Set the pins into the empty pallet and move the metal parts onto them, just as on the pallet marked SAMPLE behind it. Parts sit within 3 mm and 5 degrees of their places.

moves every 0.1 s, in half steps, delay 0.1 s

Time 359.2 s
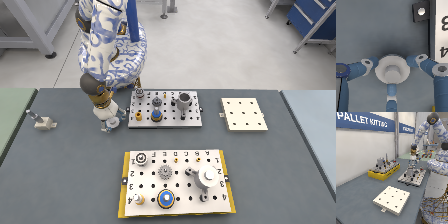C558 R446659340500600500575500434051t500468646i530517646m471517646e470535385

R538414508e504464576
R559420515500498500500e504470580
R577434518
R591450519
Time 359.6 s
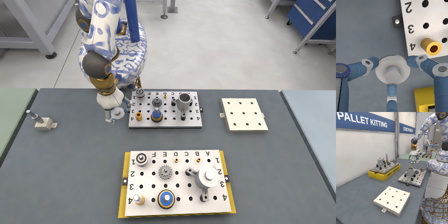C558 R456642342501600500576499435051t500468646i530517646m471517646e470527401

R597464521
R601472523500498500500e523506551
R601476525e527512547
R603478524500498500500
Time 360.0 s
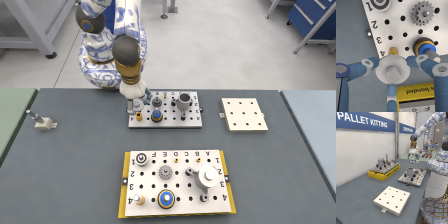C558 R477634347500600500577500436051t500468646i530517646m471517646e473526414

R603480522
R601480523500498498500
R601482525i476488491m523489491e527522525
R603484524500498498500e533528522
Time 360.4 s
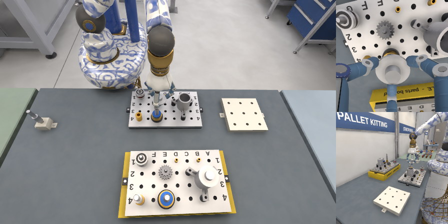C558 R500630353499600499577500437051t500468646i530517646m471517646e478529422

R599490523e533530514
R589500519e530530506
R569510516500498498500e526528503
R541520510
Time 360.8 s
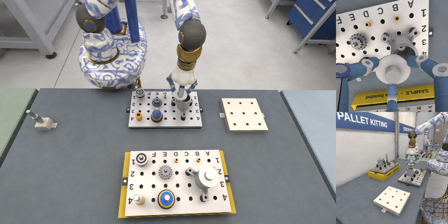C558 R520629358499600500578500437051t500468646i530517646m471517646e485536426

R516518503
R504508500
hold
hold
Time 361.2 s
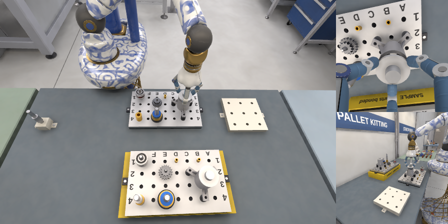C558 R524632359500600500578500438051t500468646i530517646m471517646e488539426

R500500502502500498500
R500504504
R500504504
R500504502
R500506500
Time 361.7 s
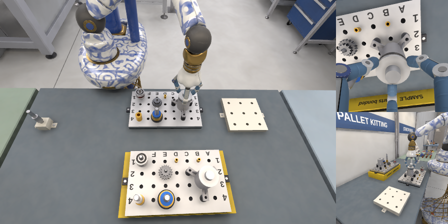C558 R524632360501600500578500438051t500468646i530517646m471517646e488539426

R498506500i476489490m524489490
R498506500
R500508500
R500506500
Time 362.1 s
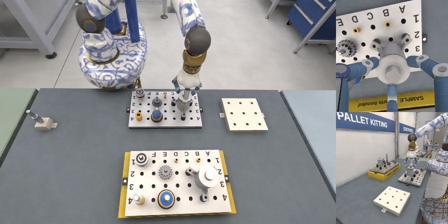C558 R524634360501600500578500438051t500468646i530517646m471517646e488539425

R500504500
hold
hold
hold
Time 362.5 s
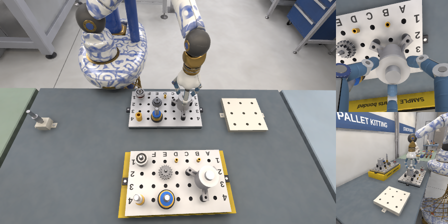C558 R524635360501600500578500438051t500468646i530517646m471517646e489540425

R500500500t500508497i487494496m512494496
Rt500499500i499500500m501500500
Ri501500500m499500500
Rt500499500i501501500m499501500
Rt500498500i501501500m499501500
Rt500498500i502501500m498501500
Rt500492500i506504500m494504500
Ri505503500m494503500
Ri503502500m496502500
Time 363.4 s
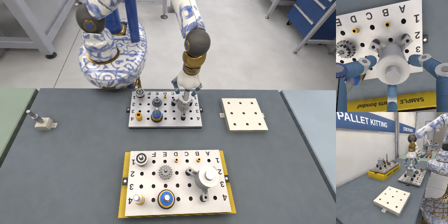C558 R524635360501600500578500438064t500461646i535520646m466520647e489540425

hold
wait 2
R498484500t500505500i495497500m505497500
R496468498t500511500i490494500m509494500
R484458497t500511500i490494500m510494500
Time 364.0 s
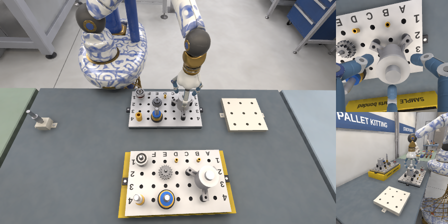C558 R524634360501600500578500438067t500459646i536521646m464521646e488539425

R466458496t500511500i490494500m510494500
R436466493t500501500i497498499m503498499e466466506
R411476489t500507498i490494497m510494497e460464502
R399486487t500503500i497498500m503498500e456462496
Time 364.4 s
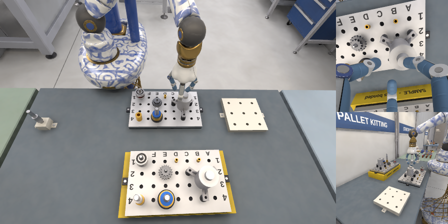C558 R516626359501600500578499438042t500471646i525515646m475515646e482533426

R395494486502498502500t500503501i498499501m502499501e456464492
R393498486t500499501i501501501m499500501e457468488
R395500486t500507498i490495497m510495497e457472488
R397500488t500501500i499500500m500500501e457474486
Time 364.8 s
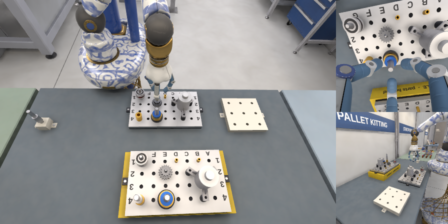C558 R494624355501600501579499438035t500474646i522513646m478513646e472525424

R395500488500498502500t500504499i495497498m505497498e457476484
R393500486t500498502i505502502m495502502e459478482
R395502486t500498501m497502501
R397502486
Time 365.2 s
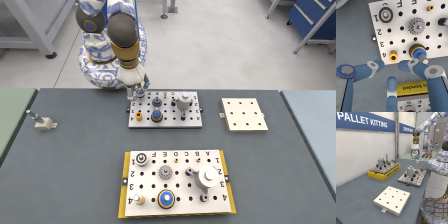C558 R471624352502600501579499439027t500477646i518510645m482510645e462519421

R395500486
R395500486500498502500e467490478
R395500486e473494475
R395502486e472494471
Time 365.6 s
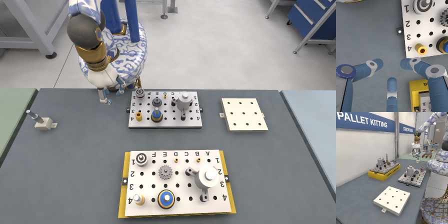C558 R449624349502600501580499439034t500475647i522512647m479512647e452516416

R395502484e474496467
R395500484498498502500e478500463
R395500484
R395502484
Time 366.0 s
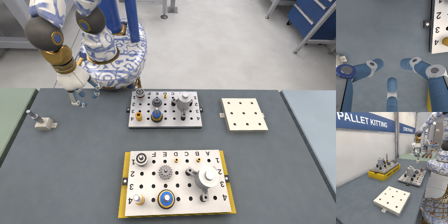C558 R426625346502600500580499440034t500475647i522512647m479512647e446515408

R395502484
R395502486e489516443
R395502486500498502500
R395504484
